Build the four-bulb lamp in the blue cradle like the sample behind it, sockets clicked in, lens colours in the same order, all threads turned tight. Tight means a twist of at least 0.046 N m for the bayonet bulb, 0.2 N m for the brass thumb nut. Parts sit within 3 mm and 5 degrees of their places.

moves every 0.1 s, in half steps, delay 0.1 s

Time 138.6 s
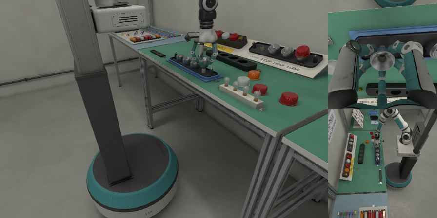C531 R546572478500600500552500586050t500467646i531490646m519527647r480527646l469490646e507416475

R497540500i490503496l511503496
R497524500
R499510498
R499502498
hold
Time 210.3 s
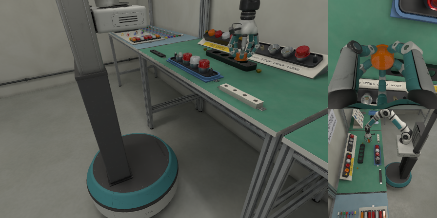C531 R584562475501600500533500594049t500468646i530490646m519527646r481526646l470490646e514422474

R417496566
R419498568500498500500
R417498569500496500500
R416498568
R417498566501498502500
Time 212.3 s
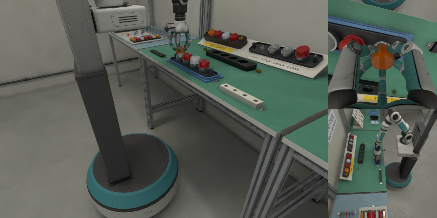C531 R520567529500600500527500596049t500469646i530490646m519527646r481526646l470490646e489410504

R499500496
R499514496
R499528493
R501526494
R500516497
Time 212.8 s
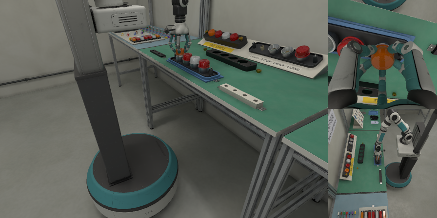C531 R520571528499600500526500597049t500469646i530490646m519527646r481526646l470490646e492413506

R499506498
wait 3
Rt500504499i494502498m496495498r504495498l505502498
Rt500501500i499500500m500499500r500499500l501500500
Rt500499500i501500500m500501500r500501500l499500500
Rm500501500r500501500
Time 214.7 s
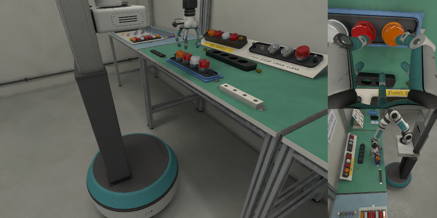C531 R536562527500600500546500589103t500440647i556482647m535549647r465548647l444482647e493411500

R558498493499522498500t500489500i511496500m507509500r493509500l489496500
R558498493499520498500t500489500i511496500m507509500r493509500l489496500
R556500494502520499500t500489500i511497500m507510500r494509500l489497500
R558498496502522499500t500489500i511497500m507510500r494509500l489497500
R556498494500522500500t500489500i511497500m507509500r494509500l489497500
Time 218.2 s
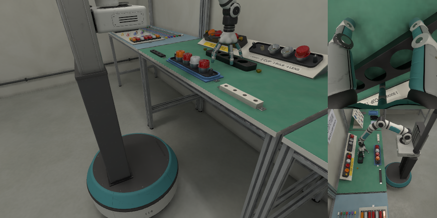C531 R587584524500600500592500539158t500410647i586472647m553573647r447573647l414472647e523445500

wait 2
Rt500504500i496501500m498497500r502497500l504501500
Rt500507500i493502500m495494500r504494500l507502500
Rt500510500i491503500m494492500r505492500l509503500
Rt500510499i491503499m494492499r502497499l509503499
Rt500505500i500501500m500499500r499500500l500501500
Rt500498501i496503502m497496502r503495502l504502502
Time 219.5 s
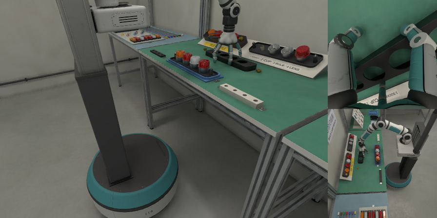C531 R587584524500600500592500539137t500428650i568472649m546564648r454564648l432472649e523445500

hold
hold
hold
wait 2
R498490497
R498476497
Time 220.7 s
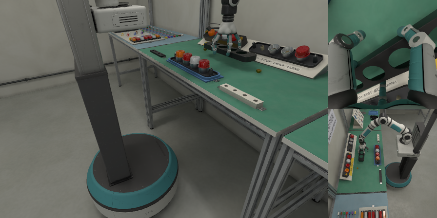C531 R580567521500600500592500540131t500433649i564472649m544563648r456563648l436472649e515430496

R419450467
R411466463498498501500
R407480461498496501500
R404492461
R404496461501498502500
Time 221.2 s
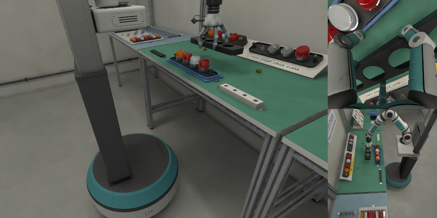C531 R556559512501600500591500542131t500433649i564472649m544563648r456563648l436472649e501413491

R405498459501498502500
R405498459500498500500
R412502465500498500500
R426508469
R449516476500498503500
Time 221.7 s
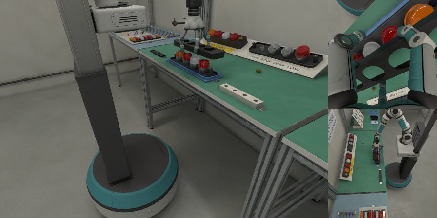C531 R531560502501600500590499544131t500433649i564472649m544563648r456563648l436472649e491405487

R473522488
R491520495
hold
hold
hold
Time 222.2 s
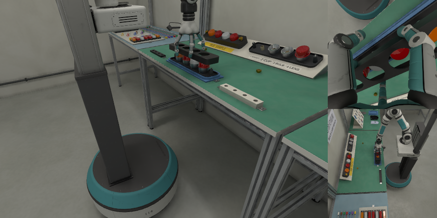C531 R528564501500600500589500545131t500433649i564472649m544563648r456563648l436472649e493407488

hold
R501518502
R504536505
R505546504
R502546499
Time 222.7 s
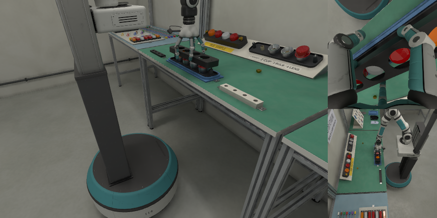C531 R529570501499600500589501545131t500433649i564472649m544563648r456563648l436472649e497410489

R499534498500498497500
R498522497
R498516497
R499514498
R499508498
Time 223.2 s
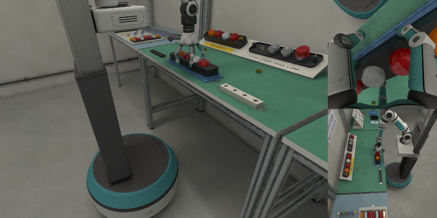C531 R529579501500600500589500545131t500433649i564472649m544563648r456563648l436472649e505417493

hold
hold
Rt500497500i493506501m492487502r508487502l507506501
Rt500485497i508501499m501499500r499500500l492501499
Rt500469491i529495493m514517493r486517493l471495493
Rt500462484i536495488m520526487r478528484l462495487
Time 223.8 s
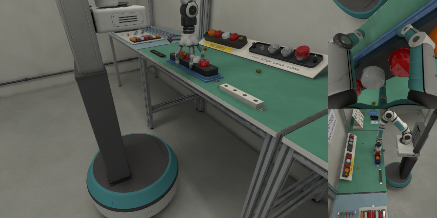C531 R529579501500600500589500545139t500423648i566470649m545564648r455564648l434470649e505418493

Rt500467482i535495484m520526484r480526484l462494483
Ri526496484m514519485r486519485l475496484
Rt500490493r493509492
Rt500494494
Rt500498497
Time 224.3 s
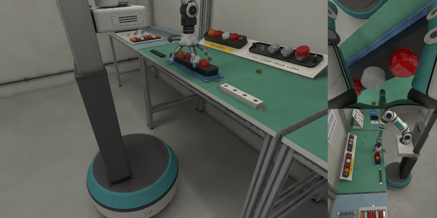C531 R529579501500600500589500545158t500384629i611464630m568594630r432594630l390464630e505418493

Rr499501499
R499496498t500502501i497501502m498497502r502497502l503501502
R499490498t500506505i493502504m496494504r505494504l507502504
R499478498t500509508i490503506m494492506r506491506l510503506
R499464498t500511509i489503507m494491507r506492507l511503507
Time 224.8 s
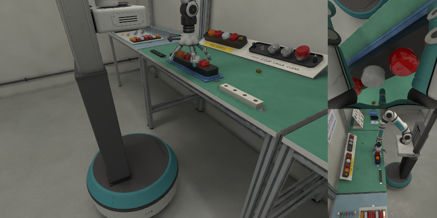C531 R529578501500600500589500545158t500387630i606466633m565590633r435590633l395466633e505417492

R499454498t500511509i489503508m493491508r506492508l511503508
R500450497t500511508i489503508m493491508r507491508l511503508
R506450495500498500500t500511507i489504507m493491507r507490507l510504507
R519456493t500511506i489504506m493490506r507490506l510504506
R531464488501496502500t500510504i489504504m493490503r507490504l511504503
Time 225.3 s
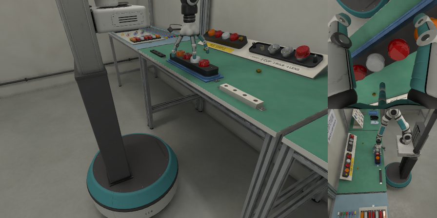C531 R531564501501600500589500546158t500406644i589471644m554575645r445576644l412471645e494407488

R539472485t500508502i491503502m494491501r506492502l511503501
R543480484500496500500t500506501i492503501m495492501r506492501l510503501
R546488484t500504500i492503500m495493500r505493500l509503500
R548492483500496500500t500505500i491503500m494492500r506492500l509503500
R548496483500494500500t500507500i490503500m494491500r506492500l510503500
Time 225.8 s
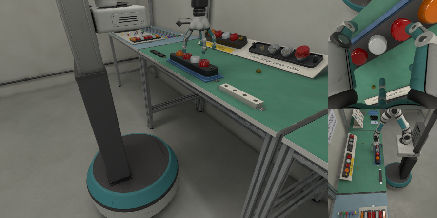C531 R542560498500600500587500549144t500416647i576476647m546563647r454563647l426476647e494407484

R547498482t500509500i490503500m494491500r506491500l510503500
R548498483499496498500t500510500i489503500m493491500r506491500l511504500
R546498484499496498500t500509500i489503500m493491500r507491500l511504500
R548498483500496500500t500509500i489504500m493491500r507491500l511504500
R548498483500496500500t500509500i489504500m493491500r507491500l511503500
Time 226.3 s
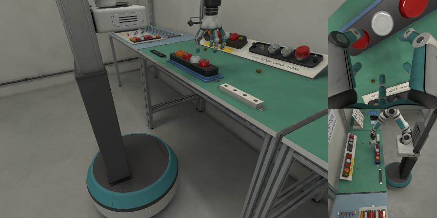C531 R556559493499600500584501554109t500432647i558481646m535548647r465549647l444482647e502412482

R548498483502496499500t500509500i489504500m493491500r507490500l511503500
R546498484500496500500t500509500i489503500m493491500r507490500l511504500
R548498483499496498500t500509500i489503500m493490500r507490500l511504500
R548500483499496498500t500509500i489504500m493490500r507491500l511504500
R546498484500496500500t500510500i489504500m493490500r507491500l512504500
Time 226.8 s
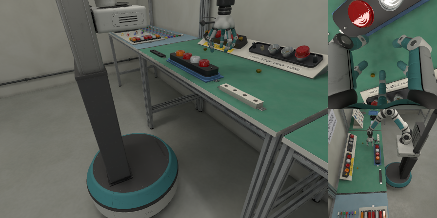C531 R570559488500600500582500557077t500446647i542486647m525534647r475535647l460487647e508417479

R546498484502496499500t500511500i489504500m493490500r507491500l512504500
R545498483t500511500i489504500m493491500r507490500l511503500
R548498483499496498500t500511500i490503500m497496500r503495500l505501500
R548498483t500511500i495501500m497496500r503495500l504501500
R548498483500496500500t500511500i496501500
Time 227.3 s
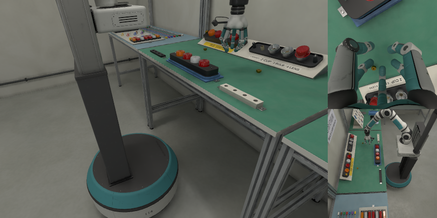C531 R582559485500600500580500559049t500461647i528491647m517524647r482524647l472491647e512421478

R546498484500496500500t500504499i497501499m498497499r502497499l503501499
R546498484500496500500t500513495i481506491m488484491r512484491l519506491
R546498484502496499500t500503500i499500500m501500500r501500500l500501500
R546500484500496497500t500503500i497501499m498497499r502497499l503501499
R546498484499496498500t500498502i509497504m506508504r494507504l491497504
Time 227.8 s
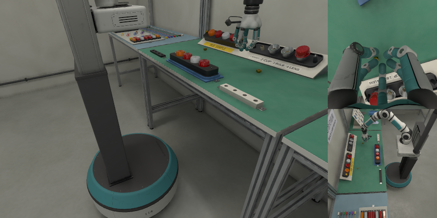C531 R596559480500600500578500562028t500474645i519494644m512516644r489516644l481494644e519429475

R548498483500496500500
R546498484500496500500
R546500484500496500500
R546502484500496500500r500501500
R540510487500496497500
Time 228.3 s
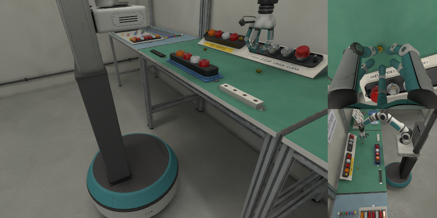C531 R611560476499600500575501566038t500473646i525492647m516522647r484521647l475492647e526441473

R525526490500496497500
R512540496500496500500
R502546499500496500500
R498548501499496498500
R497548500500496497500
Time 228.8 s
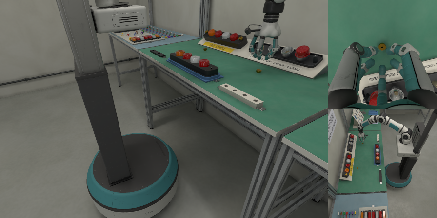C531 R615571475500600500573501569038t500473646i525492647m516522647r484522647l475492647e530451473

R497546500
R499540498500498500500
R498530501
R498512501
R497500500
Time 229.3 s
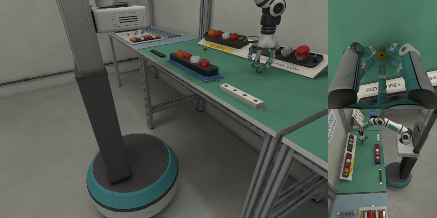C531 R615580475500600500571500570038t500473646i525492647m516522647r484522647l475492647e532457473

hold
hold
R499510498
R499522498
R499522498
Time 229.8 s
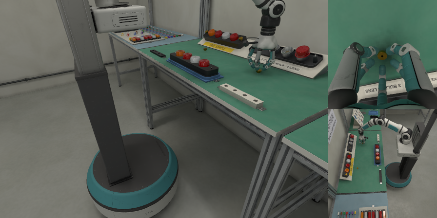C531 R615582474500600500572500570038t500473646i525492647m516522647r484522647l475492647e532458473

R499516498
hold
R497502500
hold
hold
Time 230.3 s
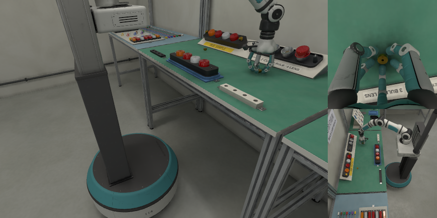C531 R615585474500600500572500570038t500473646i525492647m516522647r484522647l475492647e533461472

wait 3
R497498502
hold
hold
R499496498
hold
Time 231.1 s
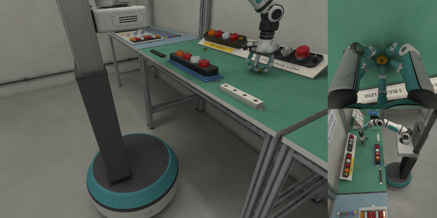C531 R615585475500600500572500570038t500473646i525492647m516522647r484522647l475492647e533461473

Rt500503500i497501500m498497500r502497500l503501500
Rt500507500i494502500m496494500r504494500l507502500
Rt500509500i491503500m494492500r506492500l510503500
Rt500510500i495502500m497496500r503495500l505502500
Rt500505500i495502500m496495500r504495500l506502500
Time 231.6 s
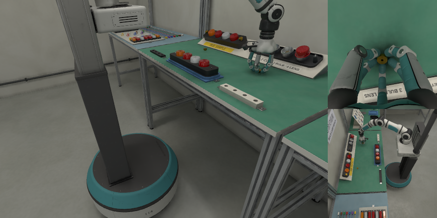C531 R615585475500600500572500570024t500480647i519494647m512516647r488516647l481494647e533461473

Rt500501499i497501499m498497498r502497498l504501498
Rt500504497i492502496m494492495r506492495l509503495
Rt500507496i489503494m492490493r507489493l512504493
R497486500t500508496i490504494r507491494l511504494
R494460499500498500500m493492494
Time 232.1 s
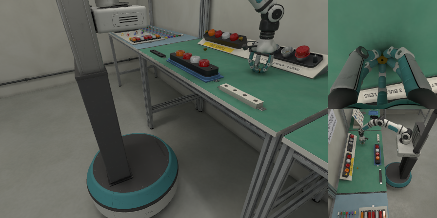C531 R615585475500600500572500570020t500482647i517494646m511514647r489514647l483494647e533461473

R483434498500496500500t500507496
R465420494500494500500i491503495r507491494
R443422491500492500500t500507496r507490494l512504494
R422434487500490500500t500508496i489504494m492490494r508489493l513504493
R404454483500490500500t500507497i492503496m493492495r507491494l511503494
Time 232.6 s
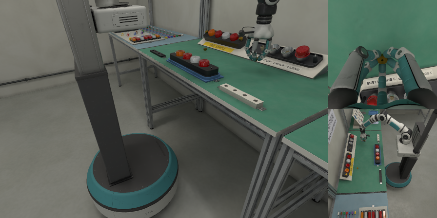C531 R605567473500600500568500574020t500482646i517494646m511514646r489514647l483494647e527443472

R395472482500492500500t500508496i490504494m492491494r508490493l512504493
R393484482500492503500t500507496i492503495m493492495r507491494l511503494
R393492482500490503500
R393498482501490502500
R391498483500492500500t500507497i491503496
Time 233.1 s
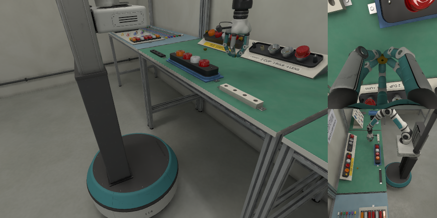C531 R576562469501600500560500580020t500482646i517495646m511514646r489514647l483494647e513421470

R397500484498492501500
R409506484500492503500
R433514489501494502500
R462522494
R485520497
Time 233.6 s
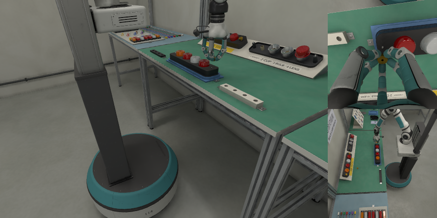C531 R553564465500600500555499583020t500482646i517495646m511514646r489514647l483494647e503412468

R493508498
hold
R499498498
hold
R500508500
R500524500
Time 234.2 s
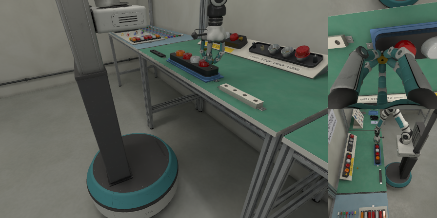C531 R552567465500600500555500583020t500482646i517495646m511514646r489514647l483494647e505414467

R500530500
R499524498
R499512498499524498500
R499502498499566498500
R497502500500574500500t500509495i489504493m490491493r508490493l512504493
